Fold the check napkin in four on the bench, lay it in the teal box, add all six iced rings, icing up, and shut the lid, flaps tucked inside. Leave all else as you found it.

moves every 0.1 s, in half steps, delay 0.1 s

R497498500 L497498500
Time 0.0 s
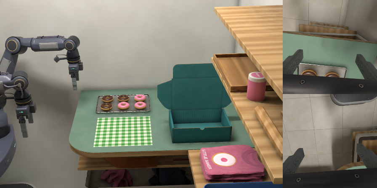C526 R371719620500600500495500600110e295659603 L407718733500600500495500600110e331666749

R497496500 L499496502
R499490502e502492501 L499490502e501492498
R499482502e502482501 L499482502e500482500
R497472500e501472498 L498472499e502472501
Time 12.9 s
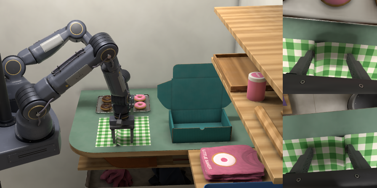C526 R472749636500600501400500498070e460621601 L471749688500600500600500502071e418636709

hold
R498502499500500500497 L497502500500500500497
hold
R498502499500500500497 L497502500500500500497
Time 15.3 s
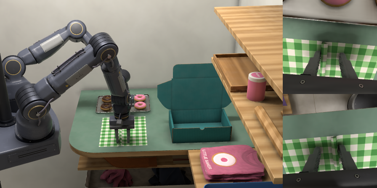C526 R472749636500600500400500498038e460621601 L471749688500600500600500502038e418636709

hold
R498502499500500500497 L498502499500500500497
hold
R497502500500500500497 L496502499500502500497
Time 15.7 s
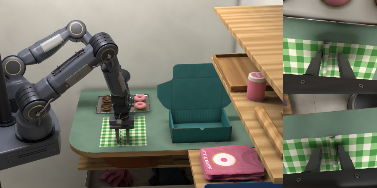C526 R472749636500600500400500498033e460621601 L471749688500600500600500502033e418636709

hold
R498502499500500500497 L497502500500500500497
hold
R498502499500500500497 L497502500500500500497
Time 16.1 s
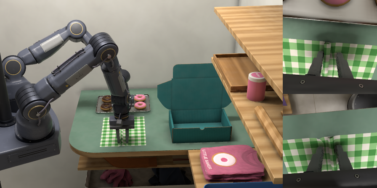C526 R472749636500600500400500498028e460621601 L471749688500600500600500502027e418636709

hold
R498502499500502500497 L497502500500500500497
hold
R498502499500500500497 L497502500500500500497
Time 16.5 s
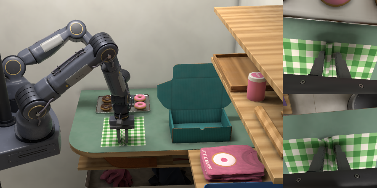C526 R472749636500600500400500498022e460621601 L471749688500600500600500502022e418636709

hold
R496502499500500500497 L497502500500500500497
hold
R498502499500500500497 L497502500500500500497
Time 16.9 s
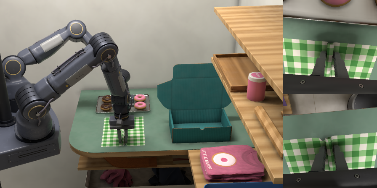C526 R472749636500600500400500498017e460621601 L471749688500600500600500502017e418636709

hold
R498502499500500500497 L497502500500500500497
R498502499500500500493 L497502500500500500493
R498502499500500500494 L497502500500500500494
